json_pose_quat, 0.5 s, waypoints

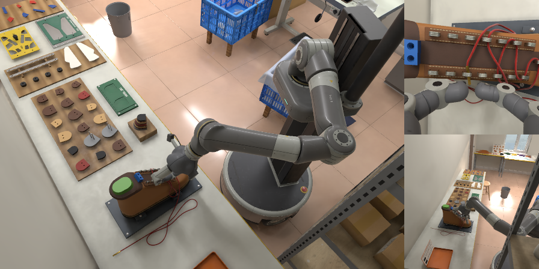R 696 307 178, 58 4 -81, -74 -40 -55, 7, tips 0 -16 157, 30 124 157, 0 14 160, -30 124 157. Base. Camera 701 771 1128, -16 -55 -82, -98 21 5
{"arm": {"position": [0.696, 0.307, 0.178], "rotation": [0.186, -0.799, 0.517, -0.244], "gripper": 0.007, "thumb": [0.000, -0.016, 0.157], "index": [0.030, 0.124, 0.157], "middle": [0.000, 0.014, 0.160], "ring": [-0.030, 0.124, 0.157]}, "base": [0.000, 0.000, 0.000]}

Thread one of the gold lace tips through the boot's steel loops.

{"arm": {"position": [0.709, 0.314, 0.162], "rotation": [0.187, -0.811, 0.502, -0.236], "gripper": 0.008, "thumb": [0.000, -0.017, 0.158], "index": [0.030, 0.125, 0.157], "middle": [0.000, 0.014, 0.159], "ring": [-0.030, 0.125, 0.157]}}
